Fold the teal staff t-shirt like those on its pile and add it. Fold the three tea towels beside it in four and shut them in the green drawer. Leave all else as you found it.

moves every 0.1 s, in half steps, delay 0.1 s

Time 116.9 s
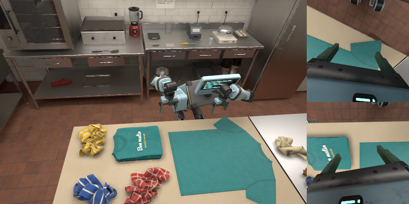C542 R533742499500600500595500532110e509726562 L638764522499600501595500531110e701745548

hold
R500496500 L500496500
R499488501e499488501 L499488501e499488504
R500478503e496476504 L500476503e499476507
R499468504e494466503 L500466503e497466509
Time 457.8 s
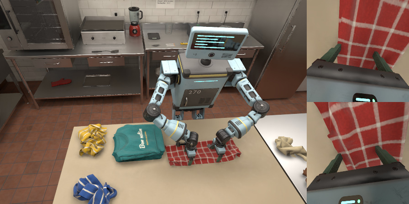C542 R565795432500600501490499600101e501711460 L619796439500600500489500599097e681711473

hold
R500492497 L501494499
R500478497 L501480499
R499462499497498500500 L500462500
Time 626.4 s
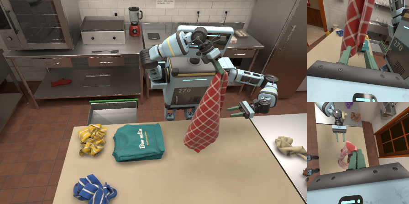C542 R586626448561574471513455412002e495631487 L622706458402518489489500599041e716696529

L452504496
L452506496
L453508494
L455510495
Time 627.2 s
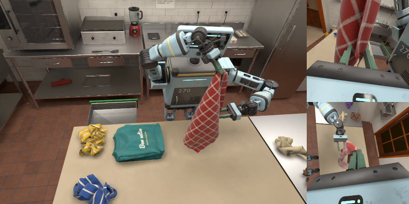C542 R586626449561574471513455412002e495631487 L603709456402517490489500599036e711699516

hold
hold
hold
hold
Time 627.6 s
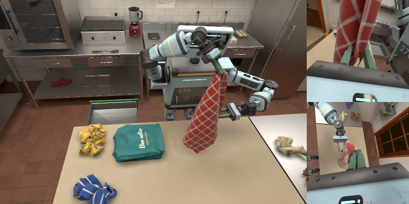C542 R586626449561574471513455412002e495631487 L603709456402517490489500599035e711699516

hold
L500500500500500500465
hold
hold
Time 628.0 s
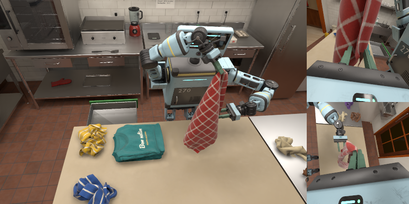C542 R586626449561574471513455412002e495631487 L603709456402517490489500599034e711699516

hold
hold
hold
hold
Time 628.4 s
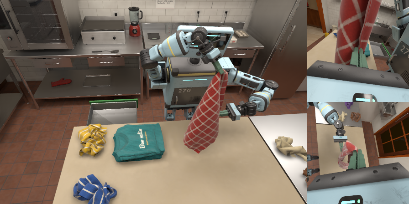C542 R586626449561574471513455412002e495631487 L603709456402517490489500599002e711699516

hold
hold
hold
hold
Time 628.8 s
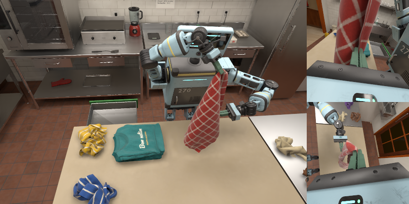C542 R586626449561574471513455412002e495631487 L603709456402517490489500599002e711699516

hold
hold
hold
hold
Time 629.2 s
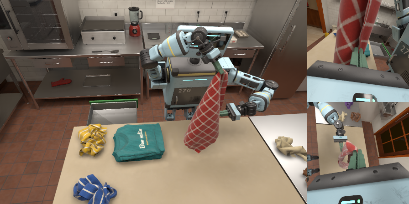C542 R586626449561574471513455412002e495631487 L603709456402517490489500599002e711699516

hold
hold
hold
hold
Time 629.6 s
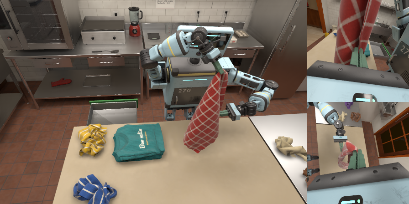C542 R586626449561574471513455412002e495631487 L603709456402517490489500599002e711699516

hold
hold
hold
hold
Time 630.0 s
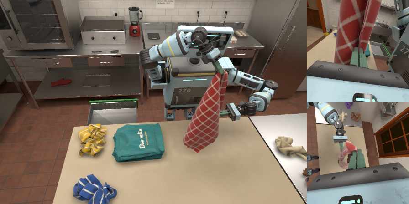C542 R586626449561574471513455412002e495631487 L603709456402517490489500599002e711699516

hold
hold
hold
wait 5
L511492500500500494500
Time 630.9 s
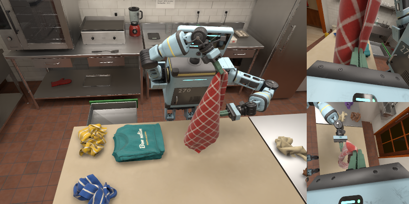C542 R586626449561574471513455412002e495631487 L603709456402517490489500599002e711699516

R500500500503498497500 L526484502498498490500
R497500503503496494500 L540474505497498483500
R494500503503496491500 L548466504497500477500e512452525
R494500503503496491500 L551460504498500476500
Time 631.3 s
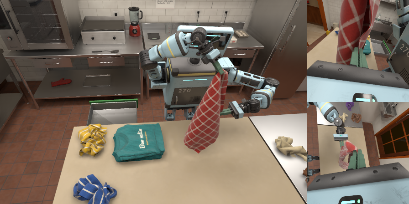C542 R586627449563573472513455411002e494631487 L608706456404524488489502599002e713695519

R493504502504496493500 L550460503497498477500
R492504503504496493500 L548458504495498476500
R492506503504496493500 L547456506497500475500
R489506503505498491500 L545454505497498475500
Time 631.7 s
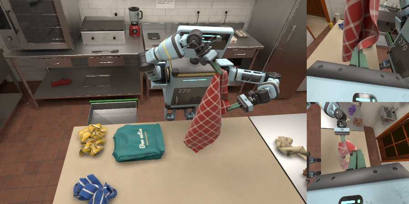C542 R585627449568569476513457411002e490634485 L619696457410541487489507599002e715686525

R489506503507498490500 L545452505494496475500
R486508503507496490500 L544452506492496473500
R486510503505496491500 L541452506494496475500
R484514502504496490500 L541450506494496475500
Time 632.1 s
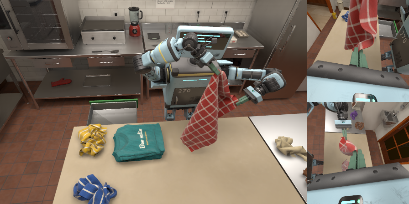C542 R582629450573565481512459409002e485638484 L629686458420557483488514598002e715679528

R483516503505496489500 L540450505494496472500e493458504
R479516502508496488500 L535448503494494472500e489456500
R476518502507496490500 L530448503492494470500
R476522502507496490500 L523452502492494470500
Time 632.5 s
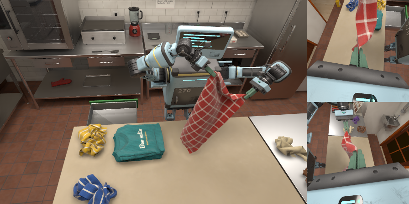C542 R578632451579559485511462408002e478644482 L638675459434571477488521597002e713671528

R477520503507496490500 L516454498492494470500
R475522503507496490500 L508458500492492473500
R475526503507496490500e461530507 L504460501491490472500
R473528505507496490500e463530507 L501460501491490472500
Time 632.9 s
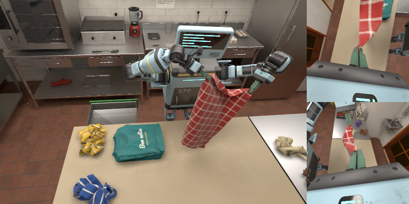C542 R573637451584554490511466407002e470651481 L642664459452582470489529595002e709662526

R472530504508498491500 L500460503491490472500
R470532502508498491500 L497466506489488473500
R472532504507496490500 L494466506489488473500
R470536505505496491500 L490468507491490472500
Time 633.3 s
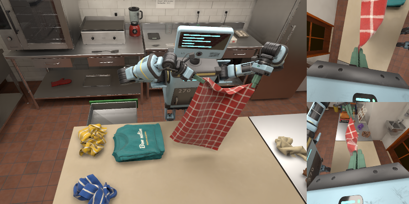C542 R567643452588548495510470405002e461659483 L642656460473588460488538592002e703653524

R469536504507498493500 L486470506492490473500
R475530503507498493500 L486478506492492479500e472462501
R482522502504498496500 L489486503495494485500e479472502
R493510502 L496492502e489486500
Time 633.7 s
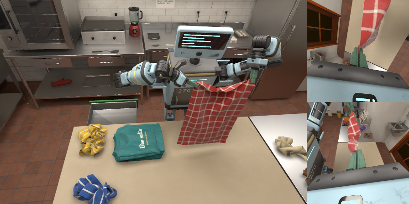C542 R560651453591542498511474404002e454667486 L640650462493588453490546588002e697644523

L500498500499500499500
R501502499
R500500500 L500500500
hold
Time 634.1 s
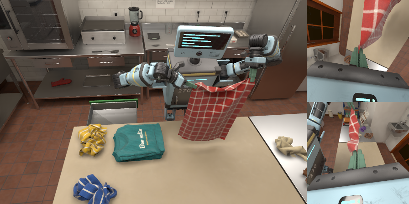C542 R560652453591542499511474404002e453669486 L639649462497588452490547588002e695642523

hold
hold
hold
hold
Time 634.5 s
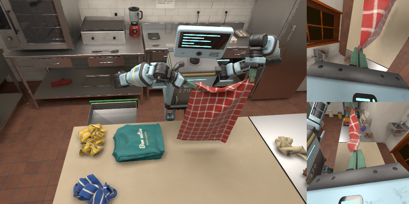C542 R559652453591542499511474404002e453669486 L639649462497588452490547588002e695642523

hold
hold
hold
hold
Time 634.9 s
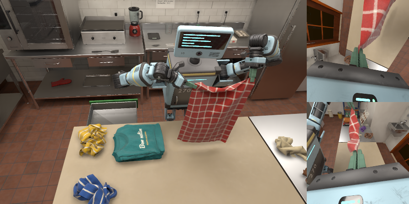C542 R559652453591542499511474404002e453669486 L639649462496588452490547588002e695642523

hold
hold
hold
hold
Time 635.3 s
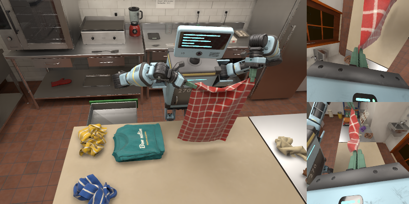C542 R559652453591542499511474404002e453669486 L639649462496588452490547588002e695642523

hold
hold
hold
hold
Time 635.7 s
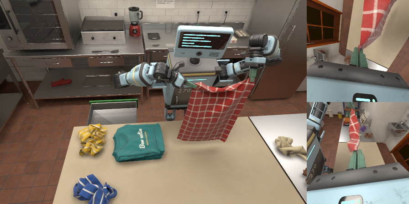C542 R559652453591542499511474404002e453669486 L639649462496588452490547588002e695642523

hold
hold
hold
hold
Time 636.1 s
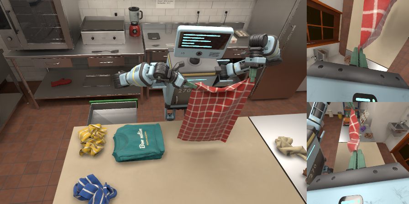C542 R559652453591542499511474404002e453669486 L639649462496588452490547588002e695642523

hold
hold
hold
hold
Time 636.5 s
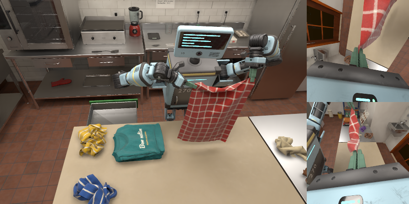C542 R559652453591542499511474404002e453669486 L639649462496588452490547588002e695642523

hold
hold
hold
hold
R499500499499500499500 L503500500
